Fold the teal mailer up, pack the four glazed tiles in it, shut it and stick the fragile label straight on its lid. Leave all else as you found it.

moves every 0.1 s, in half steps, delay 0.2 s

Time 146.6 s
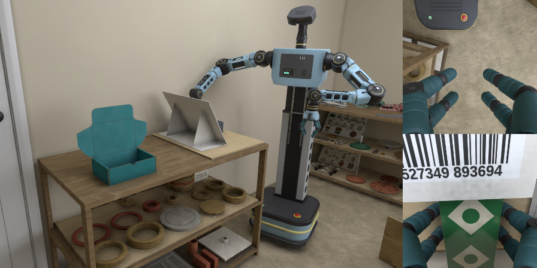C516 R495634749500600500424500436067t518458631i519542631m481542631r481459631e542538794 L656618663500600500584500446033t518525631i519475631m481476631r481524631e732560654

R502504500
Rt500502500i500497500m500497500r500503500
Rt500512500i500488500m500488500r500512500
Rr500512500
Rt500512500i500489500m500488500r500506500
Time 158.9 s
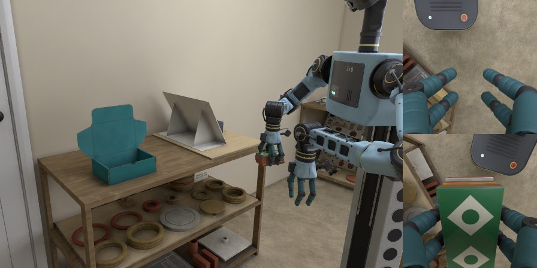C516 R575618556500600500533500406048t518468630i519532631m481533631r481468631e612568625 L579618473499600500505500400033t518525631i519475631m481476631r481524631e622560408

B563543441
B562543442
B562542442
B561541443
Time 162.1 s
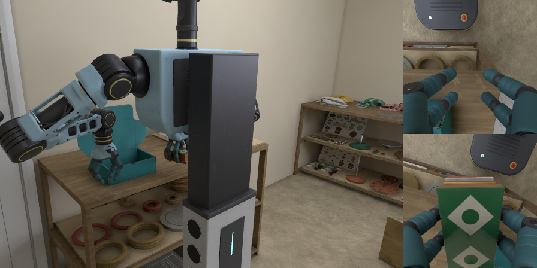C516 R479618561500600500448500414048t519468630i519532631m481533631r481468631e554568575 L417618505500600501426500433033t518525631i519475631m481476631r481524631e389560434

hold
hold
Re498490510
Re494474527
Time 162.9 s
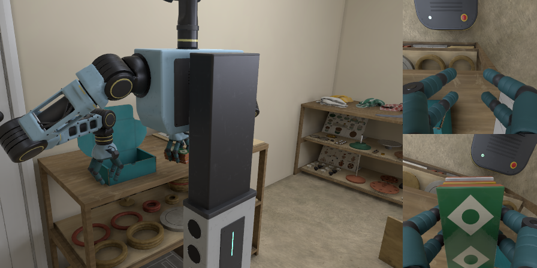C516 R479618561500600500448501414048t519468630i519532631m481533631r481468631e553565579 L418618505500600501426500433033t518525631i519475631m481476631r481524631e389560434

hold
hold
hold
hold
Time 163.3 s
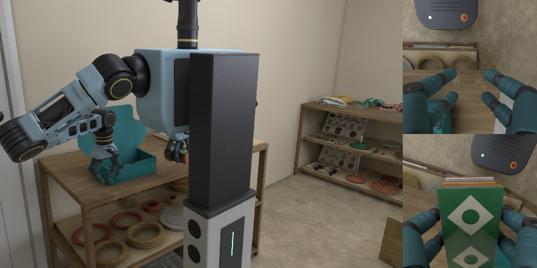C516 R479618561500600500448500414048t519468630i519532631m481533631r481468631e551558585 L417618505500600501426500433033t518525631i519475631m481476631r481524631e389560434

R485490501500502500500 Lt500496500i500505500m500504500r500496500
R467482500500506500500
R437470504500512500500 Lt500498500i500502500m500501500r500499500
R412462506500518500500 Lt500494498i500510497m500510497r500490497
R393460508500520502500 Lt501500500i500502499m500501500r500499500
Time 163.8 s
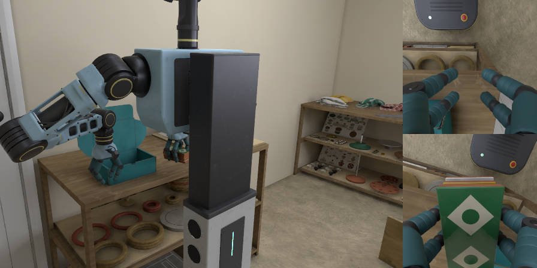C516 R478617562500600500448500415048t519468630i519532631m481533631r481468631e549558585 L418618505500600501426500433030t518523631i519477631m481477631r481523631e389560434

R386466506500518502500 Lt500495499i500510497m500509498r500491498
R384474505501516502500 Lt500501501i500497501m500497501r500503501
R384480505502514500500
R381484507501514502500 Lt500502501
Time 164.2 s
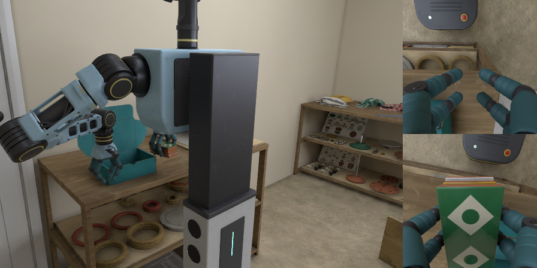C516 R463612563501600500439500420048t519468630i519532631m481533631r481468631e533563585 L417618505500600501426500433020t519519630i519483630m481482630r481518630e389560434

R381488507501514502500
R381492507501516502500
R385502508501516502500
R402528508501514502500
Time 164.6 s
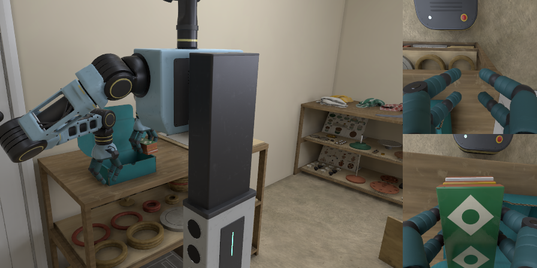C516 R439609565501600500432500427048t519468630i519532631m481533631r481468631e513563582 L417618505500600501426500433023t518520631i519481631m481480631r481520631e389560434

R422560506
R454588504501504504500
R481602502501502504500
R498596501
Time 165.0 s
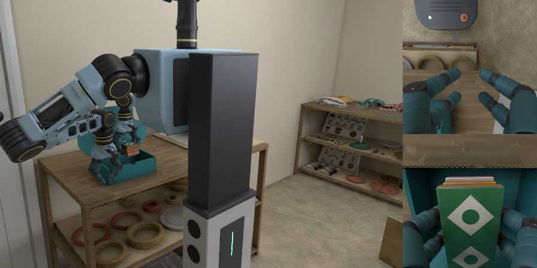C516 R421614566501600499426501433048t519468630i519532631m481533631r481468631e496561575 L417618505500600501426500433023t519520631i519480631m481480631r481520631e389560434

R504580501
R504558501
R504542501
R504526501t499525493i501458481m501458482r501541482
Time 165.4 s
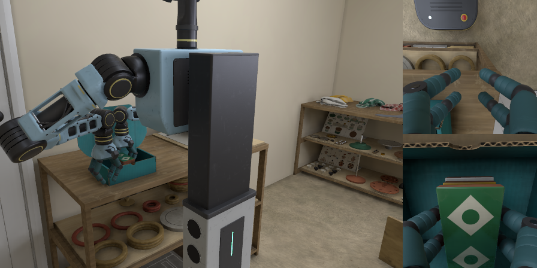C516 R418630566501600499425500434048t519468630i519532631m481533631r481468631e493564569 L417618505500600501426500433023t519520631i519480631m481480631r481520631e389560434

R504514499i501458481m501458482r501541482
Ri501458481m501458482r501541482
Ri501458481m501458482r501541483
Ri501458481m501458481r501541482
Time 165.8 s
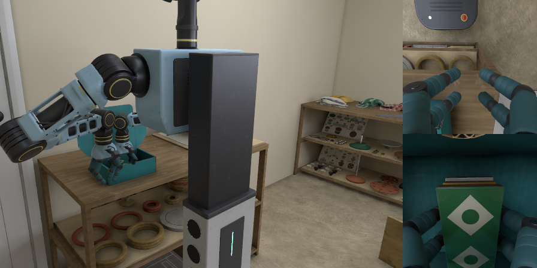C516 R418636567500600500425500433048t518468630i519532631m481533631r481468630e493565567 L417618505500600501426500433023t519520631i519480631m481480631r481520631e389560434

Ri501458481m501458481r501541482
Ri501458481m501458481r501541482
R502496500i501458481m501458481r501541482
Ri501458481m501458481r501541482
Ri501458481m501458481r501541482
Ri501458481m501458482r501541482
R502500499t500522495i501463486m501463486r501536487
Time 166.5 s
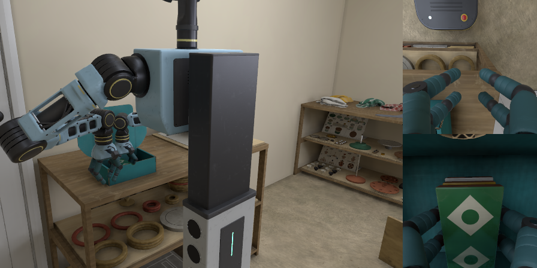C516 R418636567500600500425500433048t518468630i519532631m481533631r481468631e493565567 L417618505500600501426500433023t519520631i519480631m481480631r481520631e389560434

Rt500509499i500484497m500484497r500516497
Rt500499500i500501500m500501500r500499500
Rt500497500i500503500m500503500r500497500
R504500501t500496500i500504500m500504500r500495500
Rt500488500i500512500m500512500r500488500
Rt501487500i500512500r500486500
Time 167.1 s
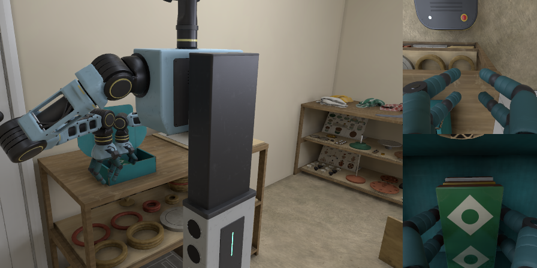C516 R418636566500600500425500433052t518466631i519534631m481535631r481466631e493565567 L417618505500600501426500433023t519520631i519480631m481480631r481520631e389560434

Rt501487500i500508500m500507500r500486500
Rt501495500r500490500
Rt500501500
Rt500503500r500501500
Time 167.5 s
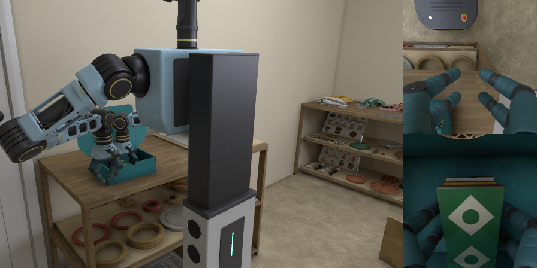C516 R418636567500600500425500433076t519453631i519545631m481545631r481454631e493565567 L417618505500600501426500433023t519520631i519480631m481480631r481520631e389560434

R502486499t500501500i500499500m500499500r500501500
R504470499t500506500i500490500m500490500r500511500
R504440501t500501500i500499500m500500501r500504500
R504414501i500501500m500502500r500503500 L502496500500498500500
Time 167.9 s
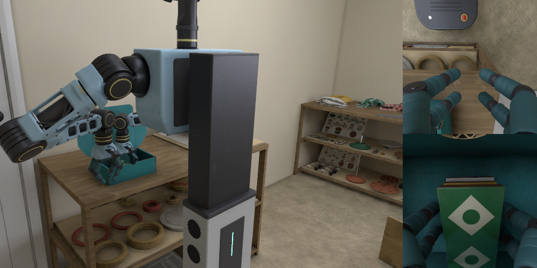C516 R418636566500600500425500433075t519454631i519545631m481545631r481451631e493565568 L417618505500600501426500433023t519520631i519480631m481480631r481520631e389560434

R507398504 L490474518510478500500
R515394508499502498500i500503500 L471442543521452499500
R536400523489522495500 L454412565533428498500
R560410541478546491500 L444396579540412497500
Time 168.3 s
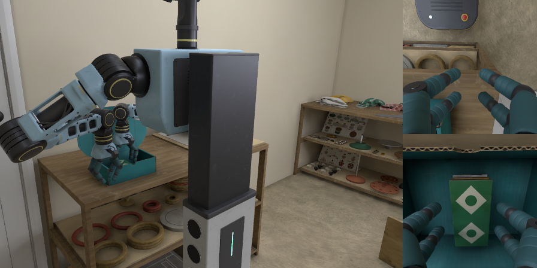C516 R418623567499600500425499433072t519455631i519543631m481544631r481455631e495563572 L417617506500600502428501430023t519520631i519480631m481480631r481520631e389560434

R583424557470564489500 L440388589544404498500
R599436569466568486500e577494547 L442384591546402496500
R605446576464572485500e590478556 L442382591548400497500
R604450580462574485500e593466557 L442382591548400497500
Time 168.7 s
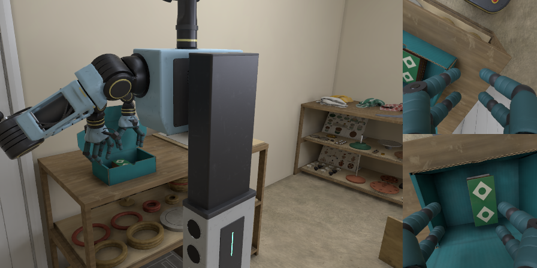C516 R424609571501600492416497446074t519455631i519545631m481545631r481455631e502561578 L409603517497598519462517409023t519520631i519480631m481480631r481520631e387558435

R591454585459578490500e590472544 L444386596548398499500
R576460588456580496500e582484528 L453390602546400498500
R554466593454580504500 L473400613535416498500
R535472597453582509500 L497412625523442497500
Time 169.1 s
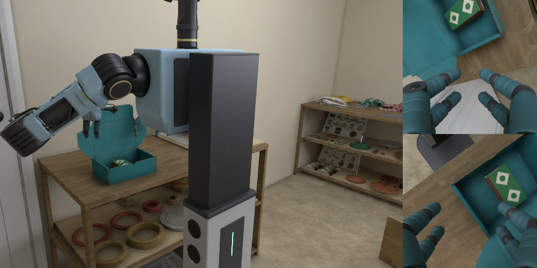C516 R443598585499595469400497493074t519455631i519545631m481545631r481455631e518558587 L397581535478589540525545414023t519520631i519480631m481480631r481520631e387560446

R510472597456582514500 L523430637509470496500
R489472592457582517500 L543446642499488496500
R470472575468572515500 L550460627495498497500
R457474553479560509500 L547472604494504499500
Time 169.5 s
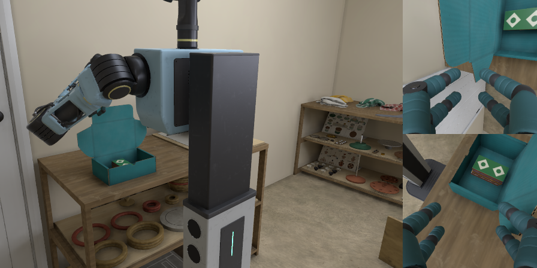C516 R449593601475583450409498542074t519455631i519545631m481545631r481455631e528557589 L394565556464584542556555438023t519520631i519480631m481480631r481520631e391559472

R463482528490540506500 L532482563
R475488511 L518490529
R490494500
hold
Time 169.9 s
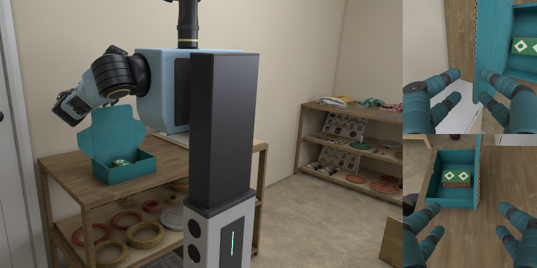C516 R444589612452572450429502571074t519455631i519545631m481545631r481455631e528557589 L401560575466586538558551436023t519520631i519480631m481480631r481520631e398551492

hold
Rt500504500i500496500m500496500r500504500 L498528501495500495500t500497500i500503500m500503500r500497500
Rt500513500i500488500m500488500r500512500 L495554503490498491500t500495500i500505500m500504500r500496500
Ri500488500m500488500r500512500 L496564501490498489500r500496500
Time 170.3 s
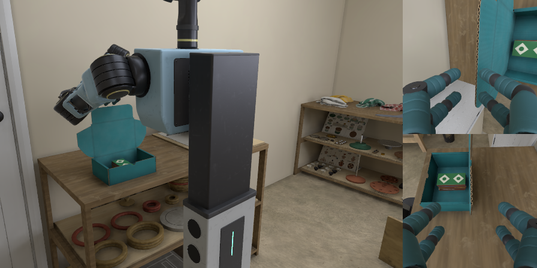C516 R442588613448572453433501575074t519455631i519545631m481545631r481455631e528557589 L402560577466586538557552436023t519520631i519480631m481480631r481520631e399551493

Rt500512500i500488500m500488500r500512500 L499552498494500492500t500495500i500505500m500504500r500496500
Rt500511500i500488500m500488500r500512500 L501530496t500495500i500505500m500504500r500496500
Rt500504499i500494499m500494499r500506499 Lt500495500i500505500m500504500r500496500
Rt500514496i500478494m500478494r500521494 Lt500495500i500505500m500504500r500496500
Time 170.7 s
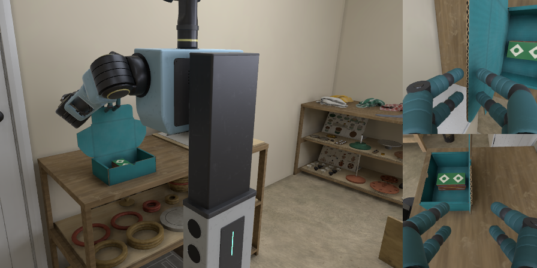C516 R442588613448572453433501575053t519466631i519535631m481536631r481465631e528557589 L402568578469589534560546434015t519515631i519484631m481483631r481517631e400554493

Rt500502500i500496499m500496499r500504499 L503498495t500495500i500505500m500504500r500496500
Rt500513497i500481494m500481494r500519494 L504498491t500495500i500505500m500504500r500496500
Rt500496502i500504502m500504502r500496502 L507500489503500503500t500501500i500500499m500504500r500496500
Rt500497502i500506503m500506503r500494503 L512502484508500508500i500500499m500499500r500496500
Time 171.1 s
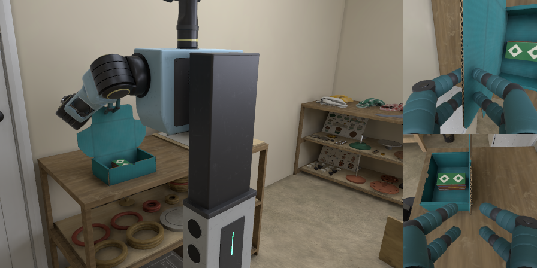C516 R442588613448572453433501575023t519479629i519518629m481519629r481481628e528557589 L402571577470590533560545433003t518509631i519490631m481488631r481512631e401555492

L517504479515500514500t500501499r500496500e489516475
Ri500506502 L521510472524500522500t500493497i500510496m500509496r500492496
Rm500502500 L526516467532500530500t500481490i500527485m500527485r500476485
Rr500499500 L527524465542500539500t500473483i500540470m500540471r500464471
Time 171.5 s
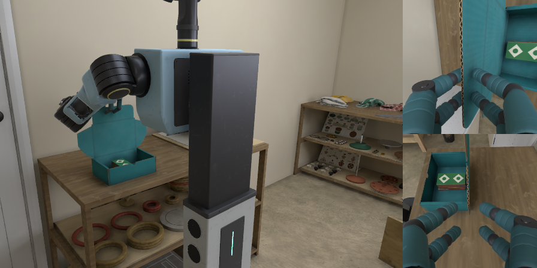C516 R442588613448572453433501575029t519477631i519522631m481522631r481478631e528557589 L404571576467587537558550435005t518510631i519489631m481488631r481508631e400557490

L529532466551500545500t500473481i500542465m500541466r500462467
L526542467558500551500t500475483i500542465m500541466r500464470
L521554470561500555500t500476484r500466471e501540428
L516564477562500558500i500542466m500541467r500466471e506536440
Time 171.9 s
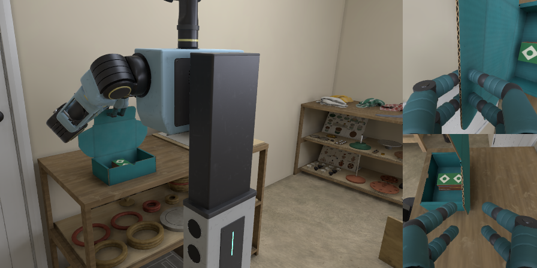C516 R442588613448572453433501575031t519476631i519524631m481524631r481476631e528557589 L408573571450567555545575450000t519504628i519491631m481491630r481504628e397563479

L510570484562500558500e516534457
L507568489561502555500e524532477
L504564493555502552500t500475483i500540467m500539468r500465469e531528497
L500558498547502544500e534524514
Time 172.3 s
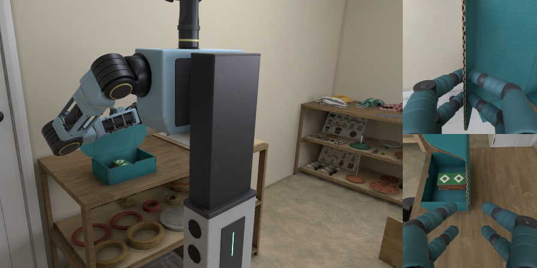C516 R442588613448572453433501575032t519476631i519524631m481524631r481476631e527557589 L411579567435529571519596479000t519503628i519492630m481491630r481503628e398570469

L496552501539502536500e536520523
L493540504528502527500t500474481i500539468m500538470r500463467
L493530504520500519500
Li500538469m500537471
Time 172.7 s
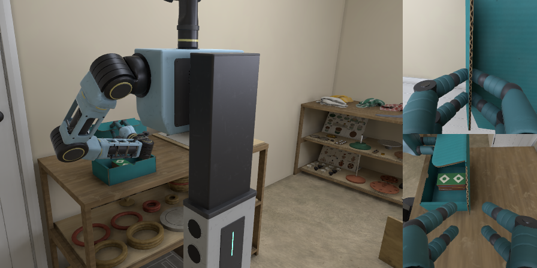C516 R442588613448572453433501575032t519476631i519524631m481524631r481476631e528557589 L411589567434481573487598514000t519505629i519493630m481493629r481505630e404574470

hold
hold
hold
L499500498500500500500t500473480i500538470m500537472r500462465
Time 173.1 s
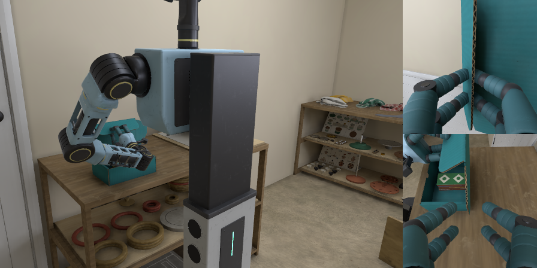C516 R442588613448572453433501575032t519476631i519524631m481524631r481476631e528557589 L411592568436468570479595524000t519505629i519493630m481493629r481505630e407575472

hold
hold
hold
L500500498500500500500
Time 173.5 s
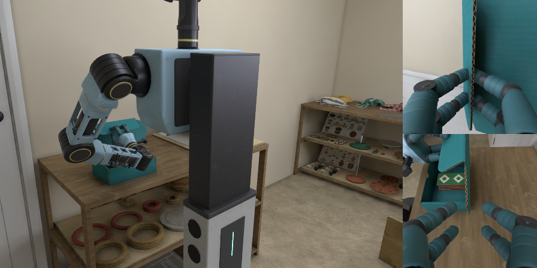C516 R442588613448572453433501575032t519476631i519524631m481524631r481476631e528557589 L411591568437467570478594525000t519505629i519493630m481493629r481505630e407575472

hold
L500500498
Lt500472479i500537471m500536473r500462464
Lt500474481i500535473m500534475r500464466
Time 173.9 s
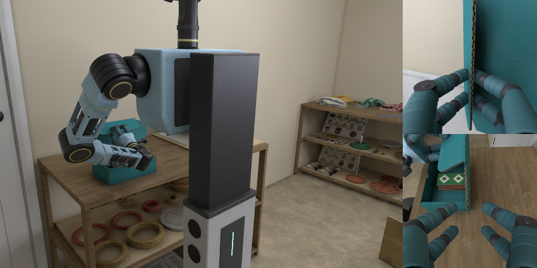C516 R442588613448572453433501575032t519476631i519524631m481524631r481476631e528557589 L411591568437467570478594525000t518505629i519493630m481493629r481505630e407575472

Lt500487492i500519490m500518490r500480487
Lt500501500i500499500m500499500r500501500
Lt500503500i500497500m500497500r500503500
Lt500505500i500495500m500495500r500505500
Lt500513500i500488500m500488500r500514500
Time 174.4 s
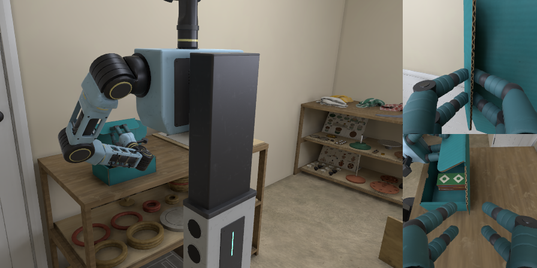C516 R442588613448572453433501575032t519476631i519524631m481524631r481476631e528557589 L411591567437467570478594525000t518507630i519491630m481491630r481507630e407575472

Lt500515501i500484500m500483500r500516501
Li500485500m500484500
Lt500506501i500489500m500488500
Li500494499m500493500
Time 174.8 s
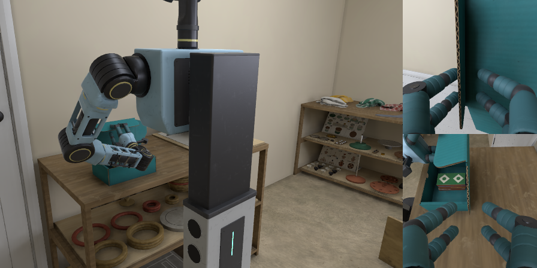C516 R442588613448572453433501575032t519476631i519524631m481524631r481476631e528557589 L411591568437467570478594525027t518520630i519477631m481476630r481519631e407575472

hold
L499502498t500501500i500501500m500500501
L499508498496500499500i500503500m500502500
L501508496i500505500m500504500
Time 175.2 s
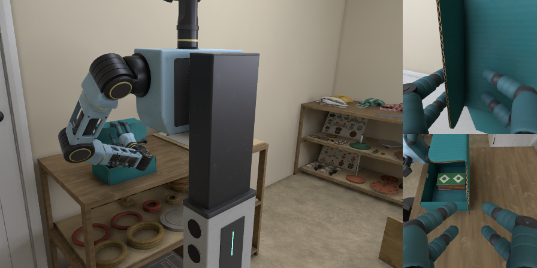C516 R442588613448572453433501575032t519476631i519524631m481524631r481476631e528557589 L411591568437467570478594525040t518523631i519467630m481467630r481523631e407575472

L501506496i500507500m500505500
L503504495i500508500m500506500
L503504495i500508500m500507500
L504502493i500508500m500506500
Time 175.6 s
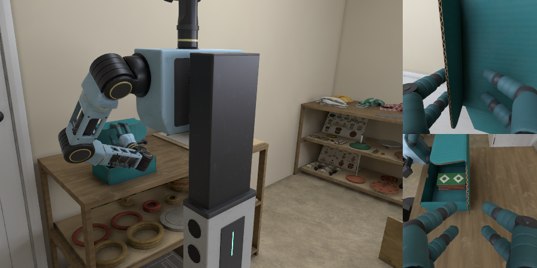C516 R442588613448572453433501575032t519476631i519524631m481524631r481476631e528557589 L411593567437469571479595523039t518524631i519469631m481469631r481524631e407575472

L504502493i500508500m500506500
L506502491
L507504489i500506499
L520500476494490492500
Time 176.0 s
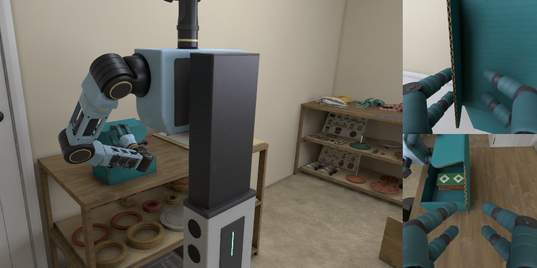C516 R442588613448572453433501575032t519476631i519524631m481524631r481476631e528557589 L412593567437469571479595523034t518524631i519474632m481474631r481524631e407576472

L537492457484478482500i500505499
L541484440472472461500
L530478427461476437500m500499500e502514457
L499476424454484417500i500503499m500499500e479502442
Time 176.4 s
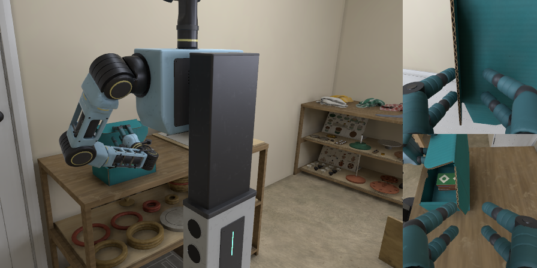C516 R442588613448572453433501575032t519476631i519524631m481524631r481476631e528557589 L415593562430477568484597516032t518524631i519476631m481476631r481524631e409577470

L468474427451494404500m500499500e459488431
L440474432452498398500i500499500m500501500e448474426
L422474440455502397500i500497500m500501500e442464431
L410478448456508399500e438452434
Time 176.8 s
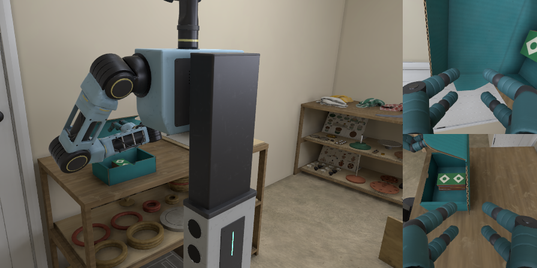C516 R442588613448572453433501575032t519476631i519524631m481524631r481476631e528557589 L414591550427532560532594489029t518524631i519479631m481475631r481524631e406578460

L399480458459520404500
L385484467467540412500
L368486477481562424500
L358486493499570426500
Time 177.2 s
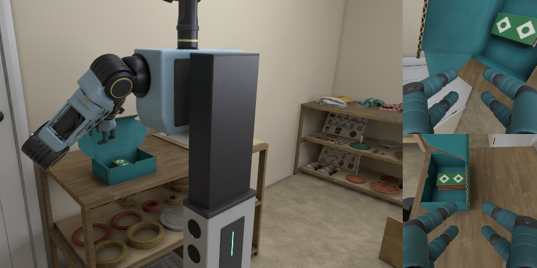C516 R442588613448572453433501575032t519476631i519524631m481524631r481476631e528558589 L399590541465581547575554463031t518524631i519476631m481476631r481524631e396571448

L359486516510566424500
L383486536516548424500
L421488547515530428500
L461492542511514445500
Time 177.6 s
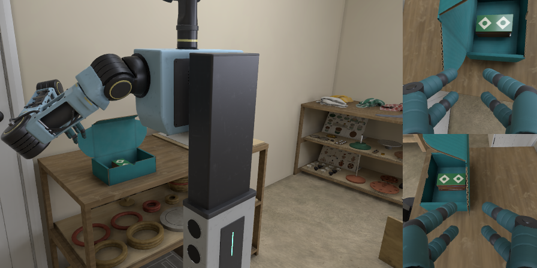C516 R442588613448572453434501575032t519476631i519524631m481524631r481476631e528558589 L377589541523586545571517431032t518524631i519476631m481476631r481524631e388561443

L488494524505504468500
hold
hold
L500498498
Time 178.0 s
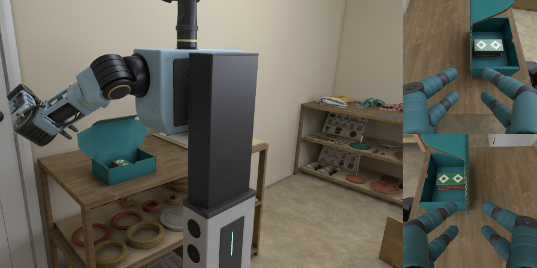C516 R441588613449572453433501575032t519476631i519524631m481524631r481476631e528558589 L370588548551572546567501425032t518524631i519476631m481476631r481524631e386558460

hold
hold
R481524475499498504500t500506500i500494500m500496500r500505500 L526522519502502499500t500496500i500504500m500505500r500495500
R464544452500498508500 L549544534507502497500
